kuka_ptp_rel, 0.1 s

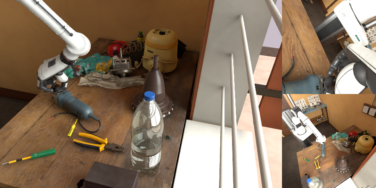R joints 0 41 99 -16 96 137, 483 56 826, -1 30 -95, -100 -3 0, 0, tips 24 53 155, 26 81 157, 9 63 97, -13 57 86, -30 56 78. Torso joints 534. Base. Camera 711 -999 1511, 14 81 -56, 99 -15 3

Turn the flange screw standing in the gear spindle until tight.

PTP_REL {A1 -1.51, A2 0.36, A3 -0.63, A4 -3.53, A5 0.83, A6 -3.97}
SET_middle({middle_x 0.0, middle_y 0.1, middle_z 2.0})
SET_ring({ring_x -0.9, ring_y 0.8, ring_z 1.8})
SET_little({little_x 0.4, little_y -1.4, little_z 0.9})
